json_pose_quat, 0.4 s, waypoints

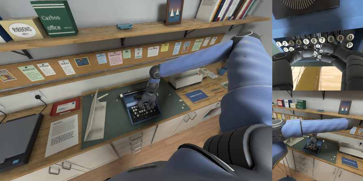R 562 -276 95, 2 13 -99, -19 -97 -14, 18, tips 0 -21 159, 15 19 158, -15 20 160. Base. Head -20 45. Camera 132 -36 798, 66 -24 -71, -34 -94 0
{"arm": {"position": [0.562, -0.276, 0.095], "rotation": [0.068, -0.993, 0.095, -0.006], "gripper": 0.018, "thumb": [0.000, -0.021, 0.159], "index": [0.015, 0.019, 0.158], "middle": [-0.015, 0.020, 0.160]}, "base": [0.000, 0.000, 0.000], "head": [-0.348, 0.785]}

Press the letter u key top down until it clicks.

{"arm": {"position": [0.562, -0.275, 0.089], "rotation": [0.070, -0.993, 0.095, -0.005], "gripper": 0.019, "index": [0.015, 0.021, 0.161]}, "head": [-0.347, 0.784]}
